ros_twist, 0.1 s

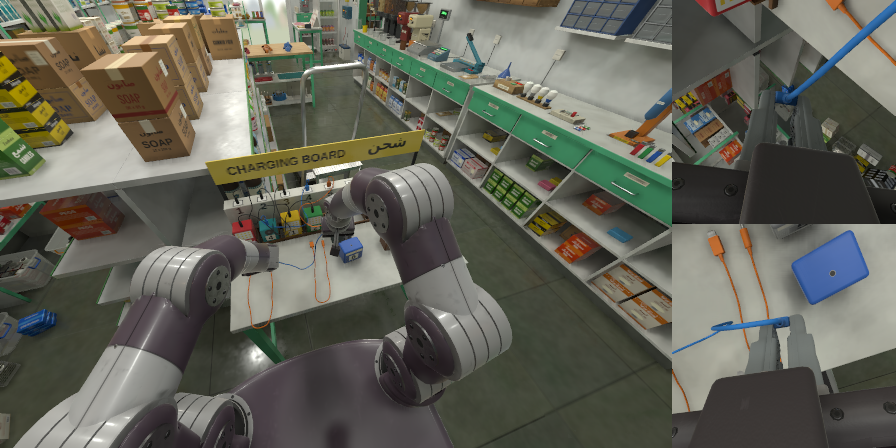R 467 -158 180, 30 -6 -95, -19 -98 0, 12. L 499 166 146, 57 48 -66, -76 2 -65, 16. Base. Camera 18 -23 774, 64 -19 -74, -29 -96 0

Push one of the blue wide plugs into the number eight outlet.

right_twist: {linear: {x: 0.009, y: 0.042, z: 0.092}, angular: {x: -0.04, y: 0.01, z: 0.07}}
right_gripper: {position: 0.000}
left_twist: {linear: {x: -0.029, y: 0.014, z: 0.118}, angular: {x: -1.32, y: -0.30, z: 1.58}}
left_gripper: {position: 0.000}
cmd_vel: {linear: {x: 0.000, y: 0.000}, angular: {z: 0.00}}
